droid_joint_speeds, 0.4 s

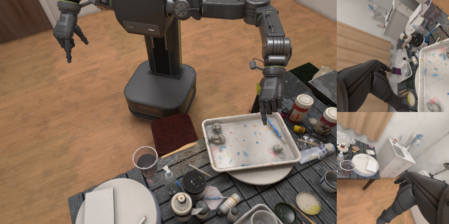R joints 142 9 -119 77 111 -68 60, 559 3 426, 0 0 -100, 100 0 0, 61, tips 13 -11 103, 13 89 104, 5 36 63, -9 34 55, -18 33 50. L joints 10 96 -6 80 93 -45 -32, 505 636 263, 22 39 -89, -96 24 -13, 60, tips 13 11 103, 13 -88 104, 5 -36 63, -8 -34 55, -18 -32 50. Torso joints 374. Camera 1023 529 859, -56 -27 -78, -35 93 -8

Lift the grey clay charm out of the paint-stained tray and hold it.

[-0.01, 0.01, 0.01, 0.01, -0.01, 0.00, 0.00, 0.25, 0.000, 0.000, 0.000, 0.000, 0.000, 0.000, 0.000, 0.000, 0.000, 0.000, 0.000, 0.000, 0.000, 0.000, 0.000, -0.34, -0.16, 0.17, -0.17, -0.16, 0.21, -0.24, 0.25, 0.000, 0.000, 0.000, 0.000, 0.000, 0.000, 0.000, 0.000, 0.000, 0.000, 0.000, 0.000, 0.000, 0.000, 0.000, 0.001]
